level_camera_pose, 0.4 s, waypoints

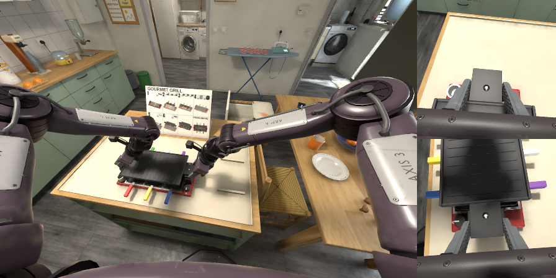R -69 556 335, -50 86 8, 16 0 99, 52. L -405 551 389, -69 72 11, 16 0 99, 52. Base. Head 3 46. Camera 664, 0 72 69, 100 0 0
R483639334450586508516500599052 L399638347431572511516500599052 B500500500 E500500

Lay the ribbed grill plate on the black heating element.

R483639334450586508517500599070 L399638347431572511516500599070
